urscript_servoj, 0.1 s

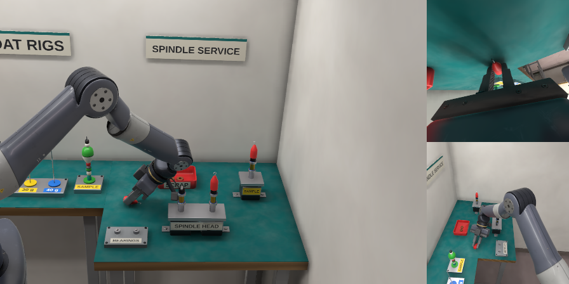R joints -16 65 65 31 79 40, 482 240 19, -51 37 -78, -60 -80 1, 19. Torso joints 490. Base. Camera 186 -1042 921, 34 81 -48, 93 -36 6
servoj([-0.2850, 1.1269, 1.1269, 0.5345, 1.3776, 0.6931])
rq_move(212)
set_torso([0.490])
set_base([0.000, 0.000, 0.0000])

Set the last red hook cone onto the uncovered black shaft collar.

servoj([-0.2864, 1.1050, 1.1310, 0.5325, 1.3922, 0.7038])
rq_move(255)
